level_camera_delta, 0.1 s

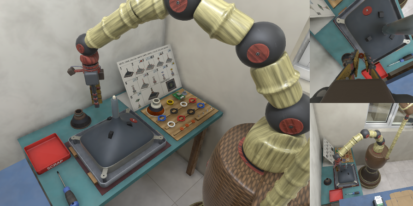R -235 625 757, 0 100 0, 17 0 -98, 18. Base. Camera 834, 3 63 77, 100 -5 0

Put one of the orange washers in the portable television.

R456517469499508501498 B500500500
